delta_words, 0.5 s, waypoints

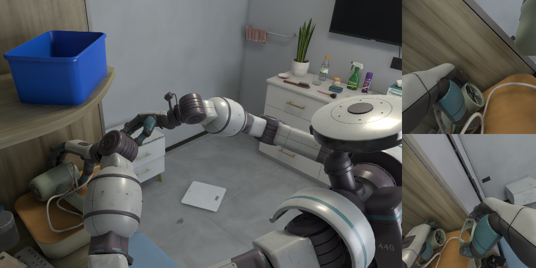R -234 600 994, -66 54 -53, -55 13 82, 67, tips 21 14 154, 30 101 155, 6 103 154. L -407 654 873, -51 86 -2, 75 43 -50, 88, tips 21 -4 153, 30 -112 155, 6 -112 154. Camera 781, 2 49 87, 100 -3 0

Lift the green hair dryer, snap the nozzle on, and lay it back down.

R right 0 close 15t506556483i499462491m501479495 L down 1 cw 1 close 17t500489500i500507500m500505500
